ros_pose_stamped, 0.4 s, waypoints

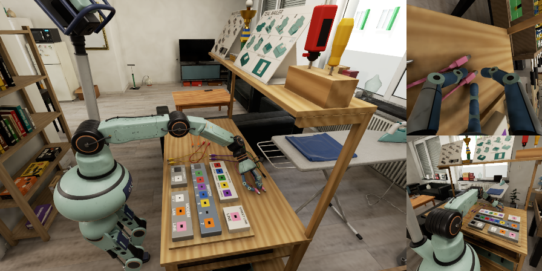R 748 -98 851, 31 -68 -66, -65 -66 38, 29, tips 0 -23 147, 20 11 147, -19 11 146. Base. Camera 353 -772 1580, 14 85 -50, 99 -16 0
pose: {position: {x: 0.7480, y: -0.0985, z: 0.8513}, orientation: {x: 0.869, y: -0.276, z: 0.273, w: 0.307}}
gripper: {position: 0.0292}
thumb: {thumb_x: 0.0000, thumb_y: -0.0226, thumb_z: 0.1468}
index: {index_x: 0.0198, index_y: 0.0115, index_z: 0.1467}
middle: {middle_x: -0.0194, middle_y: 0.0110, middle_z: 0.1464}
base: {forward: 0.0000, left: 0.0000, turn_left: 0.000}

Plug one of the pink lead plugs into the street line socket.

pose: {position: {x: 0.7473, y: -0.1021, z: 0.8367}, orientation: {x: 0.869, y: -0.272, z: 0.279, w: 0.306}}
gripper: {position: 0.0294}
thumb: {thumb_x: 0.0000, thumb_y: -0.0232, thumb_z: 0.1461}
index: {index_x: 0.0202, index_y: 0.0113, index_z: 0.1462}
middle: {middle_x: -0.0195, middle_y: 0.0113, middle_z: 0.1461}
base: {forward: -0.0002, left: -0.0001, turn_left: 0.000}
